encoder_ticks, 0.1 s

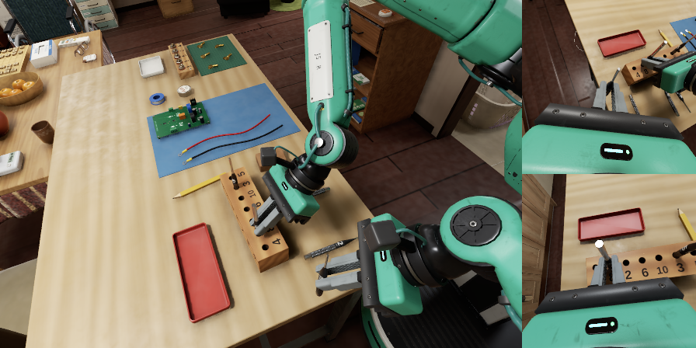R joints -57 142 41 122 42 -49 102, 622 -193 91, 70 7 -71, 10 -100 0, 11. L joints 111 22 -108 120 -125 61 -94, 563 -37 160, 63 -31 -71, -45 -89 0, 11. Torso joints 579. Camera 670 88 583, -14 -63 -77, -95 31 -8
1395,3663,2519,3440,2527,1489,3211,11,3311,2299,818,3413,623,2742,979,11,579

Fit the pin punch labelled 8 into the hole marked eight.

1387,3663,2519,3439,2517,1488,3217,0,3311,2299,818,3413,623,2742,980,0,579
